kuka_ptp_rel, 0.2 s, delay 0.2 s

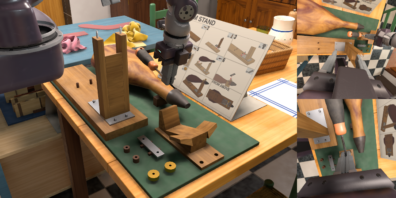R joints -9 37 43 77 33 24 69, 455 -79 935, 1 23 -97, 100 -1 1, 5. L joints 0 5 23 117 30 32 -29, 390 129 1133, 11 -26 -96, -8 -96 26, 60. Torso joints 843. Base. Camera -29 -690 1310, 49 72 -50, 82 -57 -1

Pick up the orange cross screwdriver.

R: PTP_REL {A1 4.41, A2 -5.30, A3 6.71, A4 -1.81, A5 11.15, A6 4.43, A7 -15.56}
R: GRIP(0.4)
L: PTP_REL {A1 0.77, A2 -2.42, A3 3.38, A4 -0.91, A5 11.32, A6 3.73, A7 -11.14}
